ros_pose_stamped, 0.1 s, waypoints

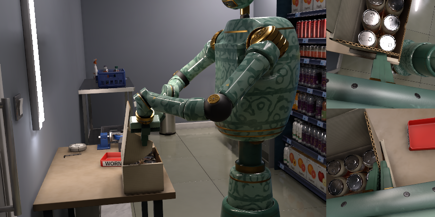R 437 -186 1007, 62 -5 -78, -10 -100 -1, 3. L 461 43 1011, -1 -47 -88, -100 4 -1, 0. Base. Camera 651 1542 1417, -17 -97 -18, -98 18 -4
right_pose: {position: {x: 0.4368, y: -0.1856, z: 1.0066}, orientation: {x: 0.943, y: -0.048, z: 0.330, w: 0.010}}
right_gripper: {position: 0.0032}
left_pose: {position: {x: 0.4609, y: 0.0431, z: 1.0111}, orientation: {x: 0.672, y: -0.700, z: 0.171, w: 0.173}}
left_gripper: {position: 0.0000}
base: {forward: 0.0000, left: 0.0000, turn_left: 0.000}

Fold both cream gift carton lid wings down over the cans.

right_pose: {position: {x: 0.4269, y: -0.1858, z: 0.9933}, orientation: {x: 0.922, y: -0.048, z: 0.384, w: 0.007}}
right_gripper: {position: 0.0003}
left_pose: {position: {x: 0.4521, y: 0.0429, z: 0.9997}, orientation: {x: 0.668, y: -0.703, z: 0.171, w: 0.175}}
base: {forward: 0.0000, left: 0.0002, turn_left: 0.000}
